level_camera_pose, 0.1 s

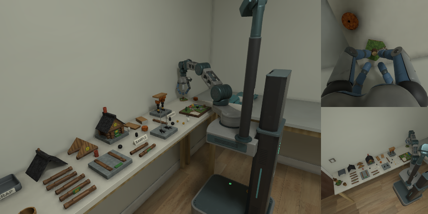R 199 485 1747, 0 100 0, -99 0 12, 35, tips 0 -27 158, 27 0 158, 0 27 158, -27 0 157. Base. Camera 562, -1 34 94, 100 4 0
R550621687500600500401500512035t500500500i500500500m500500500r500500500 B500500500

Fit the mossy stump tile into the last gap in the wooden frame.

R550625687500600500401500513034
